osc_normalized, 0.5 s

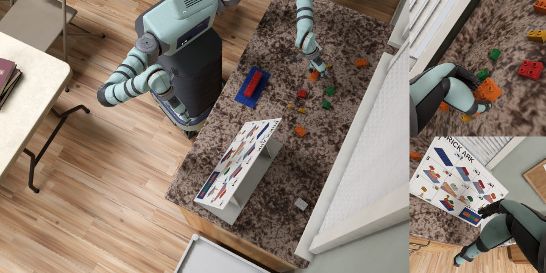R 476 -314 292, 0 0 -100, 100 0 0, 81, tips 13 -10 103, 18 89 104, 3 90 105. L 625 304 65, 0 1 -100, -97 -22 -1, 26, tips 13 -19 104, 18 -57 105, 3 -57 105. Base. Camera 1076 -580 1870, -28 17 -95, 62 78 -5

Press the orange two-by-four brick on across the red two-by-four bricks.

[0.002, -0.002, -0.001, 0.000, 0.000, 0.000, -1.00, 0.000, 0.000, 0.000, 0.000, 0.000, 0.000, 0.000, 0.000, 0.000, -0.374, -0.606, 0.085, -0.005, -0.002, 0.109, 0.72, 0.000, 0.000, 0.000, 0.000, 0.000, 0.000, 0.000, 0.000, 0.000, 0.000, 0.000, 0.000]
